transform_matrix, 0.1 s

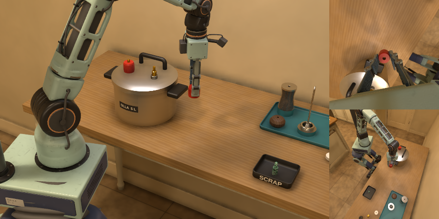R 413 -303 168, 0 0 -100, -95 -30 0, 36. Camera -884 -498 919, 82 19 -54, 22 -98 -1
matrix: 0.298 -0.954 0.002 0.413 -0.954 -0.298 0.003 -0.303 -0.003 -0.003 -1.000 0.168; gripper: 0.036

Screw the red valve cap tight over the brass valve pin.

matrix: 0.528 -0.849 -0.006 0.413 -0.849 -0.528 0.014 -0.251 -0.015 -0.003 -1.000 0.207; gripper: 0.000
